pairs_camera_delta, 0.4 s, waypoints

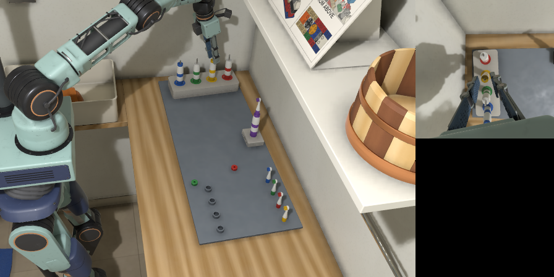R 21 -316 1739, 16 62 76, 47 63 -62, 32. Base. Camera 1132, 6 -72 -69

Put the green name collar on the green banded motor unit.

position x=+2 y=-26 z=-37 rotation rx=-0.1 ry=+0.1 rz=+0.2 | base forward=+0 left=+0 turn_left=+0.0
